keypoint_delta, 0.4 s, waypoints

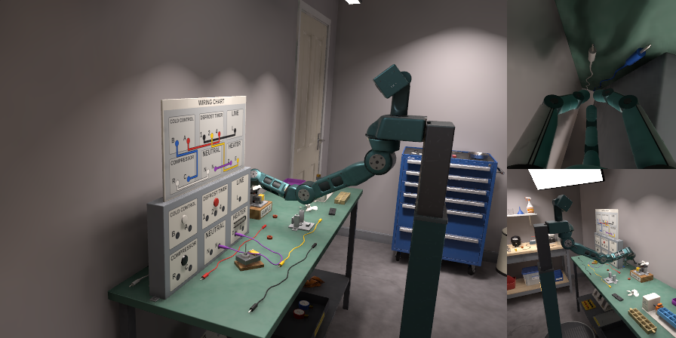R -135 570 1659, -42 56 -71, 79 -14 -59, 14, tips 0 -12 153, 11 6 152, -19 11 152. Base. Camera 1504, 1 21 98, 100 -3 0

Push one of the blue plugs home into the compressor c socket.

R500500500483503512517497488i530518506m500500500 B500500500
